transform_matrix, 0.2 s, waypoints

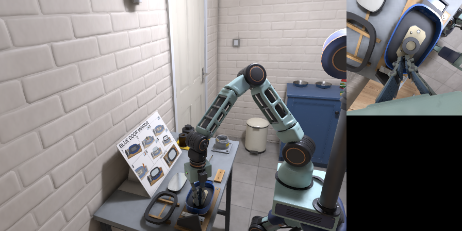R 384 238 871, -1 0 -100, -68 -73 0, 8. Base. Camera 107 967 1601, 42 -82 -40, -90 -43 -6
matrix: 0.735 -0.678 -0.006 0.384 -0.678 -0.735 0.004 0.238 -0.007 0.001 -1.000 0.871; gripper: 0.008
base: 0.000 0.000 0.000

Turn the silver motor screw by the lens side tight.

matrix: 0.344 -0.939 0.000 0.388 -0.939 -0.344 0.001 0.241 -0.001 0.000 -1.000 0.871; gripper: 0.007
